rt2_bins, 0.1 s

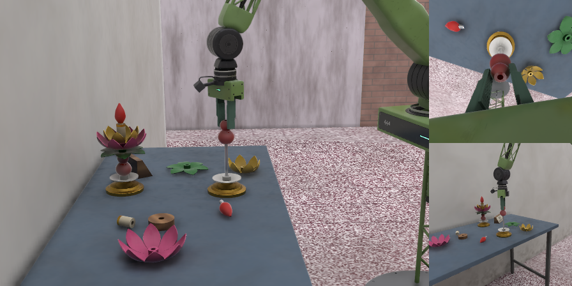R 742 -12 955, 0 1 -100, 37 -93 -1, 34. Base. Camera 1171 1495 1333, -24 -93 -26, -97 26 -2

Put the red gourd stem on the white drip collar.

0 128 128 114 128 128 128 186 128 128 128
